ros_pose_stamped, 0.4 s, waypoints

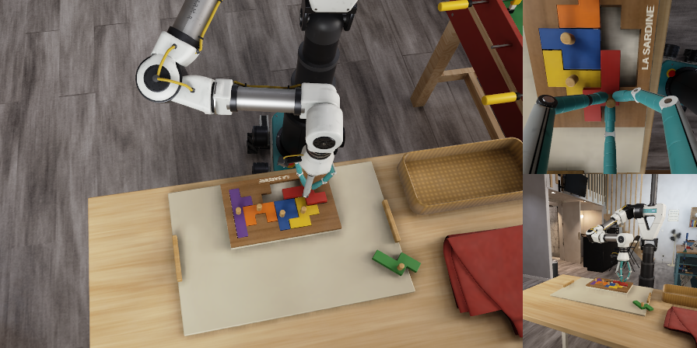R 408 -48 60, -1 1 -100, -94 33 1, 8, tips 0 -9 198, 9 6 199, -9 6 199. Base. Camera 960 -214 1199, -46 3 -89, 1 100 3
pose: {position: {x: 0.4077, y: -0.0481, z: 0.0596}, orientation: {x: 0.577, y: -0.817, z: -0.006, w: 0.003}}
gripper: {position: 0.0079}
thumb: {thumb_x: 0.0000, thumb_y: -0.0091, thumb_z: 0.1983}
index: {index_x: 0.0094, index_y: 0.0055, index_z: 0.1987}
middle: {middle_x: -0.0094, middle_y: 0.0057, middle_z: 0.1988}
base: {forward: 0.0000, left: 0.0000, turn_left: 0.000}

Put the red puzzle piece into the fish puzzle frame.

pose: {position: {x: 0.4077, y: -0.0481, z: 0.0476}, orientation: {x: 0.577, y: -0.817, z: -0.006, w: 0.003}}
gripper: {position: 0.0143}
thumb: {thumb_x: 0.0000, thumb_y: 0.0070, thumb_z: 0.1922}
index: {index_x: -0.0150, index_y: -0.0076, index_z: 0.1872}
middle: {middle_x: 0.0156, middle_y: -0.0072, middle_z: 0.1868}
base: {forward: 0.0000, left: 0.0001, turn_left: 0.000}
